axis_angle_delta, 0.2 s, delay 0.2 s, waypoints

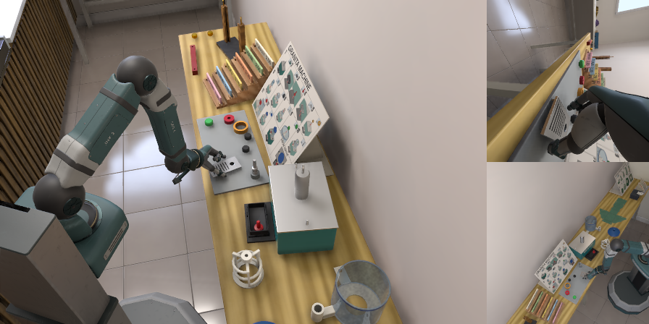R 539 -206 828, 25 -64 -73, 94 35 1, 47, tips 16 7 125, 16 94 127, 6 44 72. Base. Camera -386 -654 1954, 63 25 -74, 31 -95 -6

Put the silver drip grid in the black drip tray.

position: 0.0 0.0 -0.5; rotation: 0.61 -0.31 -0.73 0.5; gripper: 4.1; thumb: -0.1 0.7 -0.1; index: -0.1 0.4 -0.2; middle: 0.0 0.0 0.2
base: 0.0 0.0 0.0
